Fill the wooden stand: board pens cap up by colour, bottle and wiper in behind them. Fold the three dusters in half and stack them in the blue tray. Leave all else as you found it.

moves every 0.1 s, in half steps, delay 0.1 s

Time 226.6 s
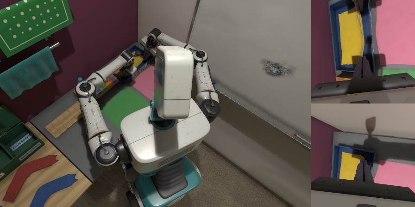C558 R505755502481596522575529441003e576689440 L474756464490593534578529444002e439688379

R492502506499502498500 L492502506498500497500
R490502507498502497500 L491502508
R488502508496500498500 L490502510498502497500
R488502508 L488502508498502497500
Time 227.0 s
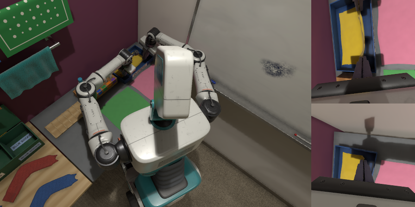C558 R503756504482596522575527440003e572689440 L472756465491594533578527444002e439689379

R490502510499500498500 L490502507
R490502507499500496500 L492500506499500498500
R493500504 L493500504
R498500504 L495500503499500498500
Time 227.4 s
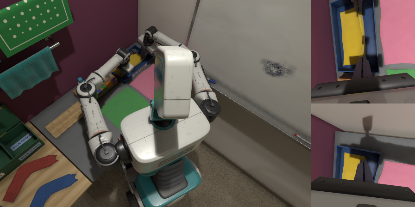C558 R501756505484597520576525440003e565690439 L470756467494595531578524443002e440689379

hold
R498500501
hold
hold
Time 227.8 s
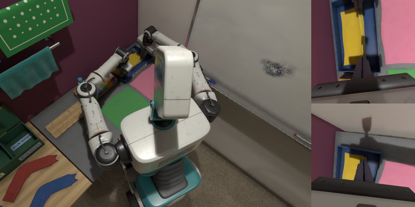C558 R500756506484597520576525440003e564690438 L469756467494595531579523443002e440690379

R500500500497500499500
R502500499 L502500499
R503502498500498500500 L503502498
R508502494 L507502496501500502500
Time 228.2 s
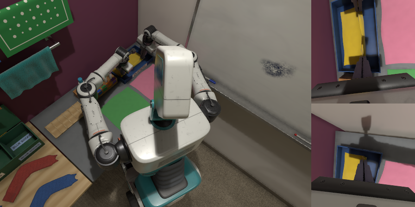C558 R500756506484597519576524439003e563690438 L470756467494595531579523443002e440690379

R512502492 L510504493
R512502489 L510504490
R512504489 L510504490
R510504490498500501500 L512502492500500500500
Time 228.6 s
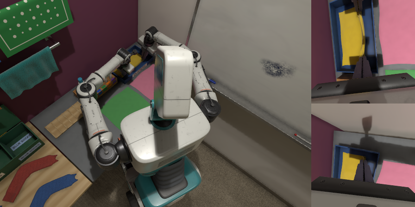C558 R503757504484597519576525440003e568690439 L471757466493595532578525443002e439690379

R508502494 L508502494
R505502497 L504502495
R502500499500500500500
hold
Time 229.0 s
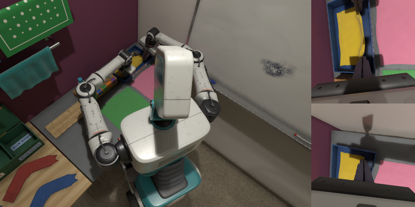C558 R504757503483597519576525440003e571690439 L473757464493595532578525443002e439690379

R500500500
hold
R500500500500500500514 L503500501501500502514
hold
L500500500500500500500
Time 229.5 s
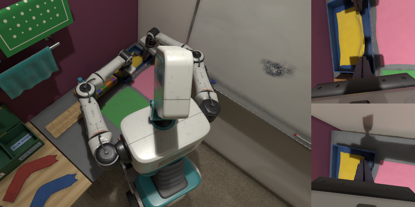C558 R504757503483597519576525440003e572690440 L474757464493594532578525443002e439690379

hold
hold
hold
hold
